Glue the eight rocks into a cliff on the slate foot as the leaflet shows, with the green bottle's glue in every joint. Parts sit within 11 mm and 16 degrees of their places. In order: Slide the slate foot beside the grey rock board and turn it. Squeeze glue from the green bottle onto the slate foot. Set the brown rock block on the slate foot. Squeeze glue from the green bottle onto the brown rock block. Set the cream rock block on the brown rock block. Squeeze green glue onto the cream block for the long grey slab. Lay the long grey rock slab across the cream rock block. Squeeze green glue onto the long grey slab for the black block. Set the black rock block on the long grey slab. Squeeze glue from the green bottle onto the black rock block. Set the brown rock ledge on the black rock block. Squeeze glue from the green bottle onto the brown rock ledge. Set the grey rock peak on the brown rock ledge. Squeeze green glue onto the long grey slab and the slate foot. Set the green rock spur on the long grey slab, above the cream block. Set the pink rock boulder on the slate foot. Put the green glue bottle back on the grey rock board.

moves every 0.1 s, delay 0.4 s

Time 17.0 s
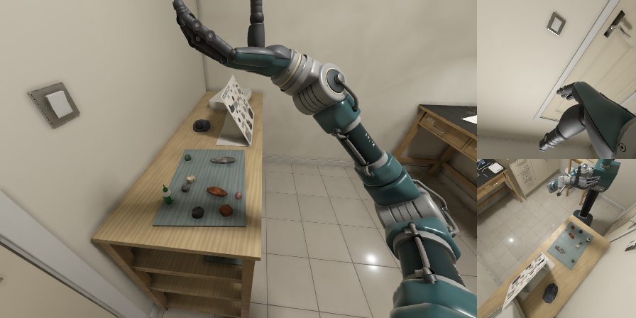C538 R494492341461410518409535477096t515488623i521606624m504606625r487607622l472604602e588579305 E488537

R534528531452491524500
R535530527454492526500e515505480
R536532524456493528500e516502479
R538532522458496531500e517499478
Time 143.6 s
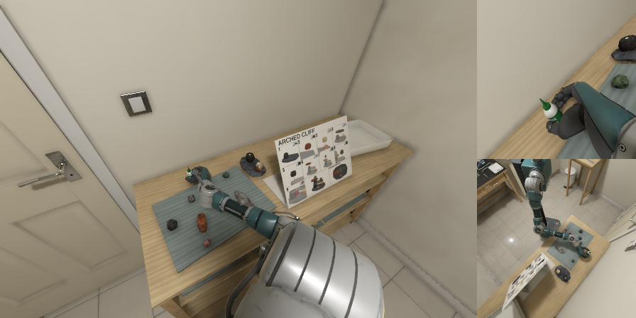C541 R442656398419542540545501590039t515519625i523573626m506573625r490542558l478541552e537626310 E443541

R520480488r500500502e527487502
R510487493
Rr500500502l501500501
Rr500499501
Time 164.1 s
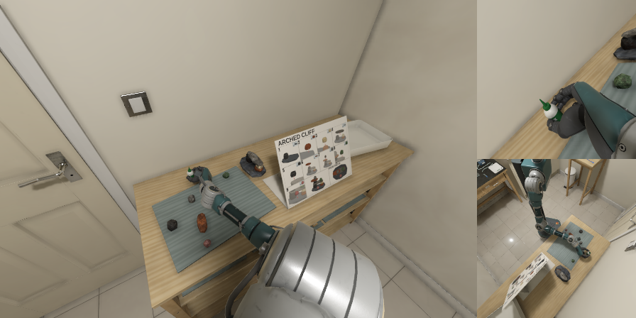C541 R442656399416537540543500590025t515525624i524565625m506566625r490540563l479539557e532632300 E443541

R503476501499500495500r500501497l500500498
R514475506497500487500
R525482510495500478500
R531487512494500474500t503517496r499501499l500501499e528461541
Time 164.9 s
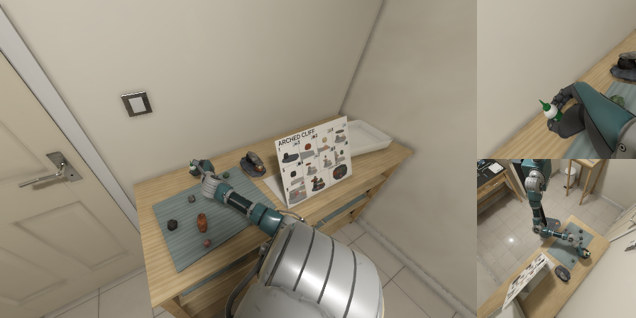C541 R448648402425553539543495590025t515525624i524565626m506565625r491541557l479540552e541624311 E443541

R531491513494500473500
R530492513494500473500e495476519
R529492512494500473500
R528492512494500473500
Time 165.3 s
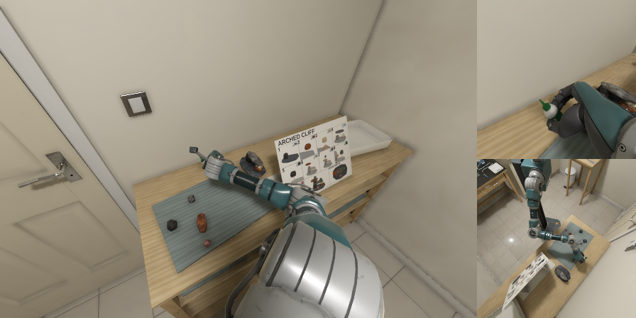C541 R463645407453582533540486591025t516525624i524565626m506565624r490542556l478542551e548609324 E443541

R527493511494500473500
R526494511494500474500
R526495511495500474500
R525495510495501473500
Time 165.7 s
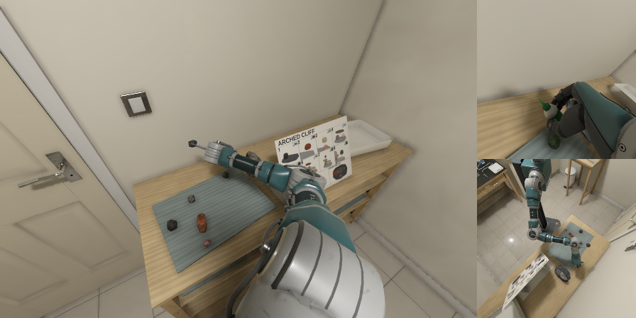C541 R477643413489596525533480592025t516525624i524565626m506565624r490543556l478542551e546599332 E443541

R525496510494501473500
R524496510494500473500
R525497510495500473500
R527498510495500473500
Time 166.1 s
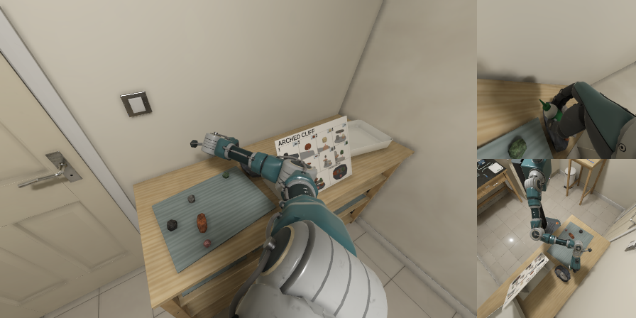C541 R490640418527595517524476594025t516525624i524565626m506565624r490543556l478542551e540595336 E443541

R530499511494500474500
R533501512494500475500
R535503512495500476500
R531504510497500482500
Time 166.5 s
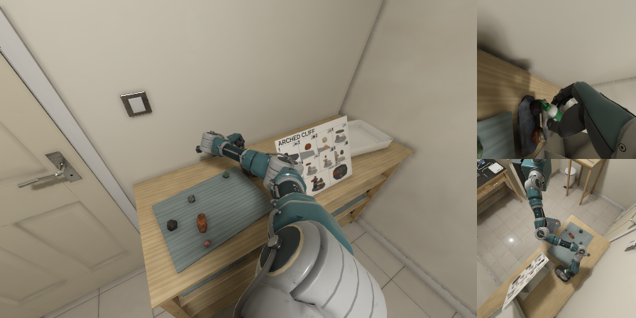C541 R502638423563577509515476596025t516525624i524565626m506565624r490543556l478542551e531594339 E443541

R523504508499499490500
R513503503500499496500
hold
R500499498500500500500
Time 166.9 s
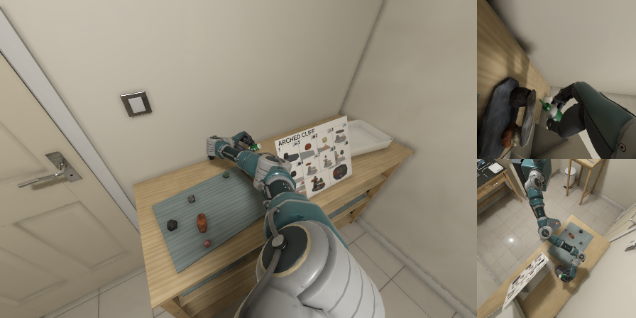C541 R517638429587549503507481598025t516525624i524565626m506565624r490543556l478542551e523594339 E443541

hold
hold
hold
R501500498500499500500
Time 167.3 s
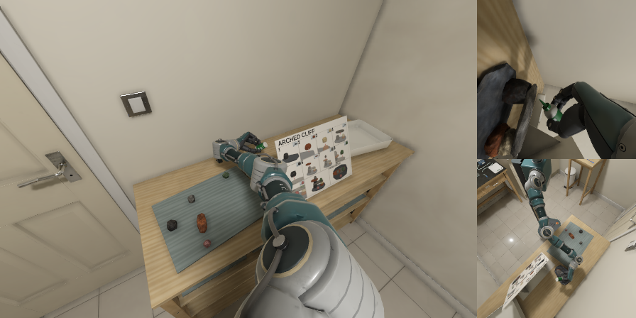C541 R524639431592540503505481598025t516525624i524565626m506565624r490543556l478542551e521595339 E443541

R501501499
R501502499500499500500
R501502499
R501502498501499500500
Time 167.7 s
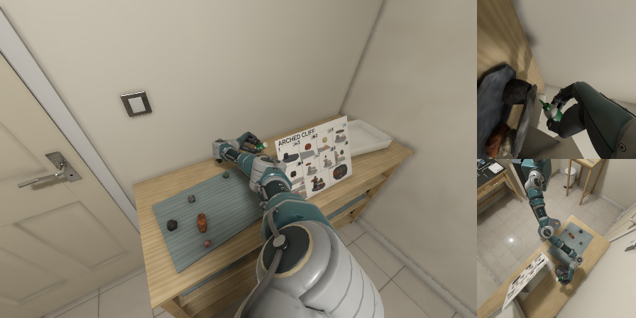C541 R523639432592540503505481598025t516525624i524565626m506565624r490543556l478542551e521595339 E443541

R501502498
R501502498t501517496m500494499
R501503498
R500503497
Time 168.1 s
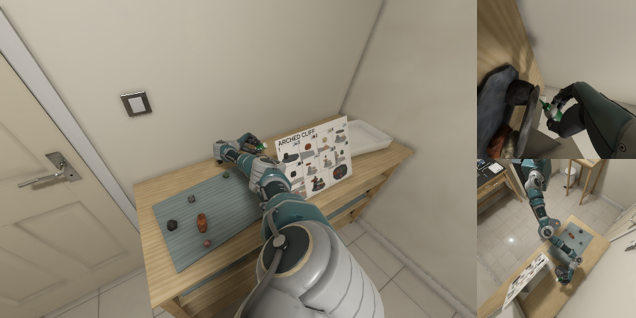C541 R524641432592540504503482598025t516525624i524565626m506565624r490543556l478542551e520595339 E443541

R500502497
R500499497
R500495498
R501493498
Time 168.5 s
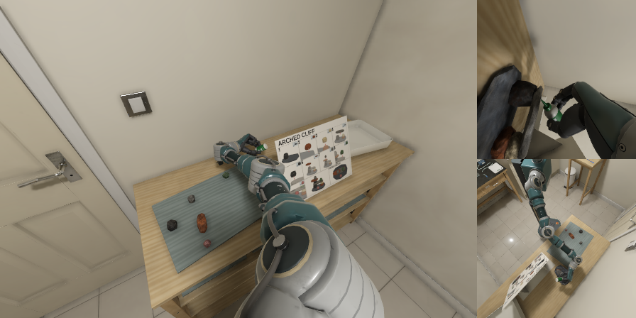C541 R524643432592540505503481598025t515525624i524565626m507565626r490543556l478542551e520596339 E443541

R501492498
R501492497
R501492498
R501493498
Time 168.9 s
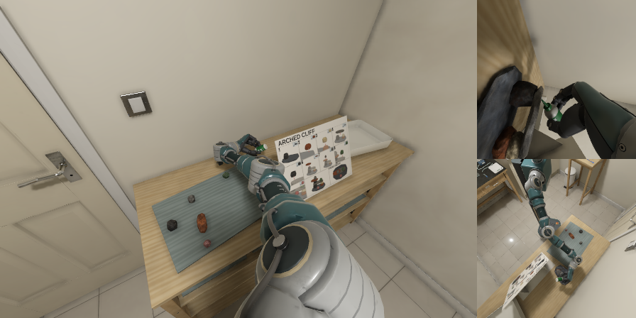C541 R524642432592540505503481598025t515525624i524565626m507565626r490543556l478542551e520596338 E443541

R500493498
hold
hold
hold
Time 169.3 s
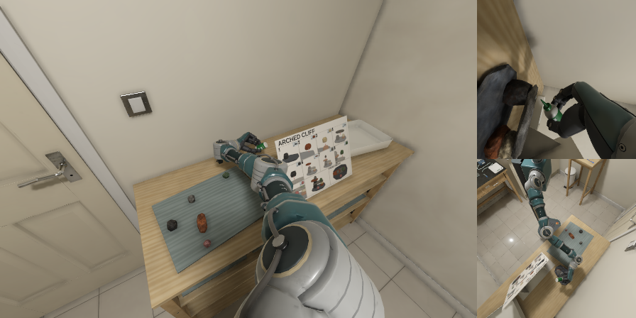C541 R524640432592540505503481598025t515525624i524565626m507565626r490543556l478542551e522595339 E443541

hold
R501498497t503517496m499493497
hold
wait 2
R495492495501500506500
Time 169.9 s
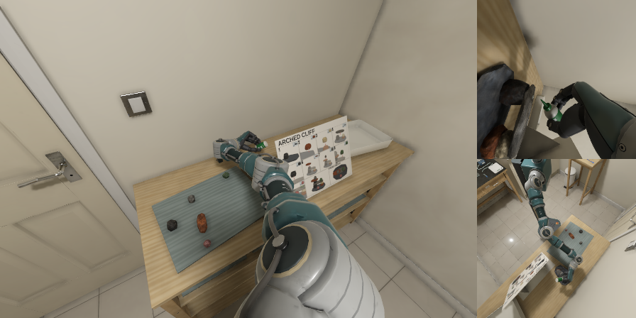C541 R524638432592540505503481598025t515525624i524565626m507565626r490543556l478542551e522594339 E443541

R488486492502500513500
R478486487504500520500e519491503
R468493483506500525500
R463496482507500528500t501517495m500494498
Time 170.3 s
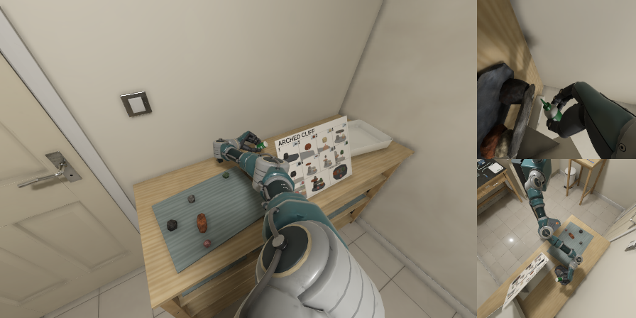C541 R523638432591541505503481598025t516525624i524565626m506565625r490543556l478542551e523594339 E443541

R463498482506501528500
R464498482506501528500
R464499482506500528500
R466499483506500529500
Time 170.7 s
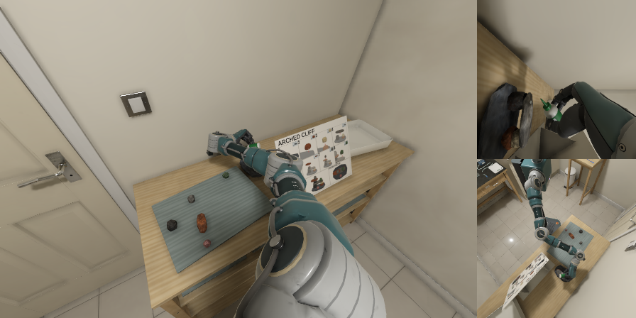C541 R512635427574567509509477597025t516525624i524565626m506565625r490543556l478542551e531591340 E443541

R467500483506501529500
R469500484506501528500e514505493
R470501484506500528500e514505493
R471501485506500528500e515508491
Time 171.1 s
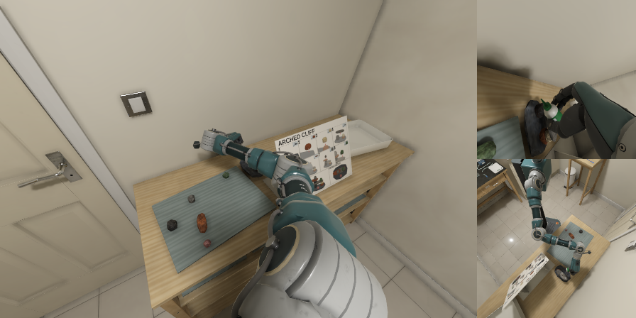C541 R495636420540590516520474595025t516525624i524565626m506565625r490543556l478542551e537592338 E443541

R471502484506500529500e513512489
R472503485506500529500e512514487
R474503486507500528500
R474505486507500528500t500517496
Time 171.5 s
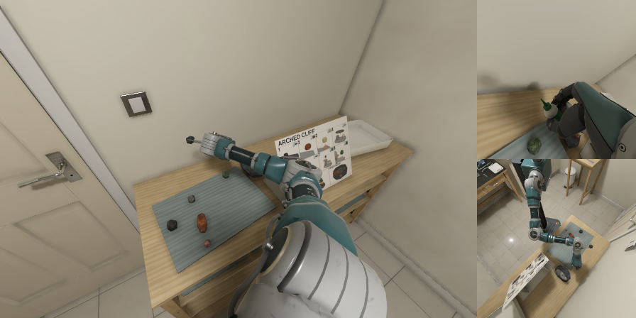C541 R480637413500597524531477592025t516525624i524565626m506565625r490543556l478542551e544595335 E443541

R474507485506500528500
R473511485506501528500
R471515486507501529500
R470521486507500528500e481541464
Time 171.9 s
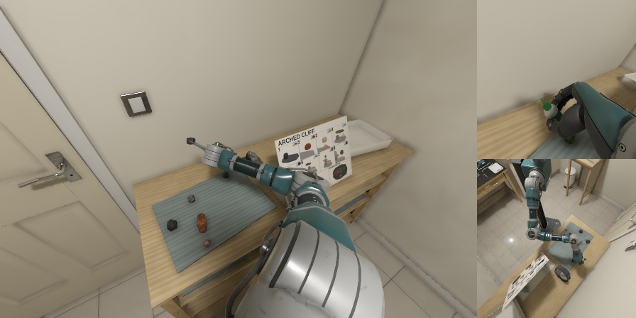C541 R466638408460586532539484591025t516525624i524565626m506565625r490543556l478542551e549601330 E443541

R471526485506500526500e473540461
R476525487504500520500e471534465
R482521490503500513500e473524472
R491511494502501507500e484512485
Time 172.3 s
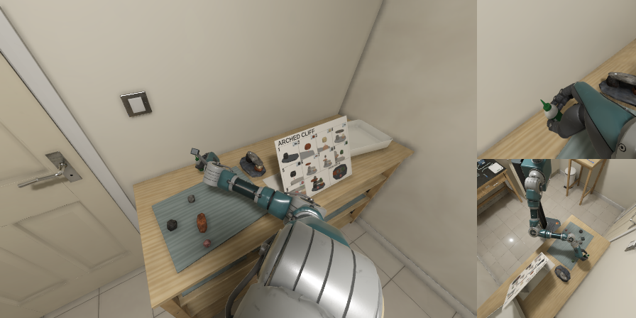C541 R452642403429559539544494589025t515525624i524564626m506565625r490543556l478542551e547615319 E443541

R497504497e494504495
Re499500501
hold
hold
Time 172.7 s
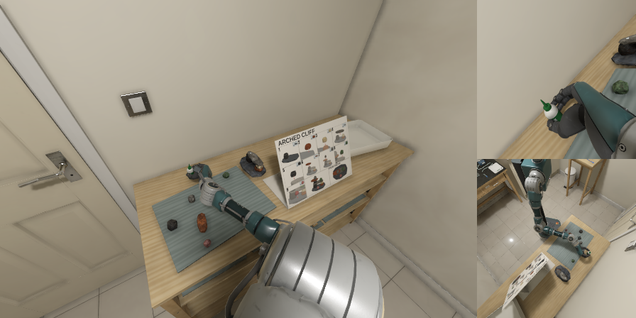C541 R443652398417537541545501589025t515525624i524564626m506565625r490543556l478542551e536630304 E443541

R500500499499500499500
R500502499499500498500
R501503499499500498500
R501504499498500498500t503517495
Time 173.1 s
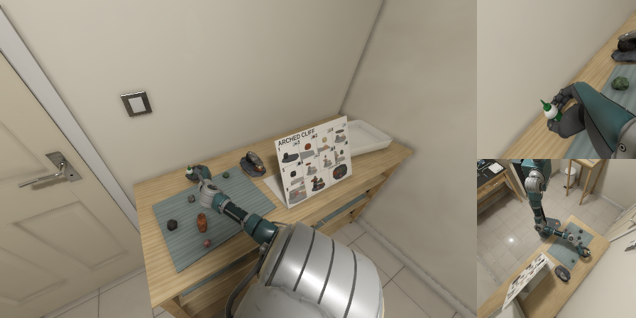C541 R442652398417536542545502589025t515525624i524564626m506565625r490543556l478542551e534630303 E443541

R501504499
R500504499
R500504499
R500504499
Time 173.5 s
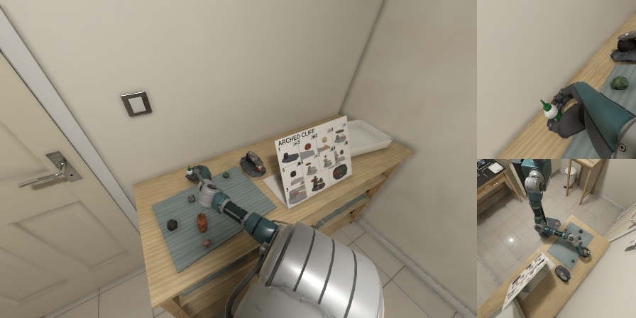C541 R442653398417539541545502589025t515525624i524564626m506565625r490543556l478542551e535630304 E443541

R501504498
R501504498t501513497i499493498m500495498
R500499499t500504499i500497499m500498499
Rt499499500i500501500m500501500
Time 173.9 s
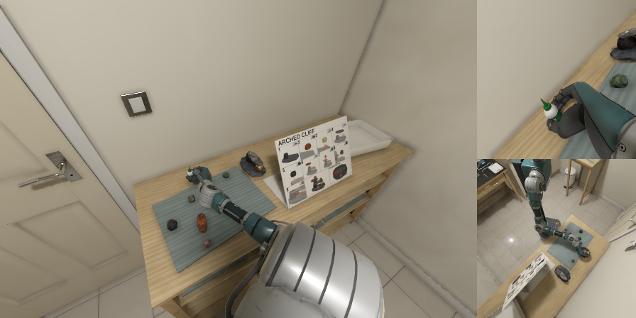C541 R442656398418540541546503589025t516525624i524565626m506565625r490543556l478542551e534630304 E443541

Rt499499500m500501500
Rt500499500i499502500m500502500
Rt500498500i500502500m500503500
Rt500495500i500507500m500507500r500499501l500499501
